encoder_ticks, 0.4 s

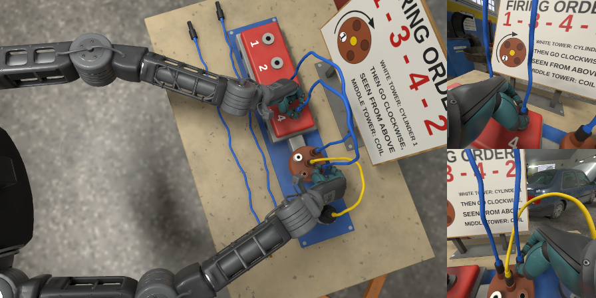R joints 80 26 -74 43 -101 39 -135, 836 -216 981, 23 56 -80, 94 -33 3, 4, tips 16 33 123, 16 59 125, 6 45 63, -10 43 55. L joints 82 -3 -82 35 42 -47 102, 825 -38 978, 38 -51 -77, -82 -57 -3, 7, tips 16 -31 124, 17 -61 125, 6 -45 63, -10 -43 56. Torso joints 298. Base. Camera 541 -216 1956, 5 14 -99, 95 -32 0
2958,2346,1201,2535,903,2493,515,4,16,33,123,16,59,125,6,45,63,-10,43,55,2984,2014,1109,2446,2524,1519,3203,7,16,-31,124,17,-61,125,6,-45,63,-10,-43,56,298,0,0,2048

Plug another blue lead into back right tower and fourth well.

2941,2367,1190,2575,886,2482,546,0,18,60,112,22,31,111,6,45,63,-10,43,56,2964,2040,1099,2496,2497,1511,3240,0,18,-61,112,20,-33,112,6,-45,62,-10,-43,56,297,0,0,2048
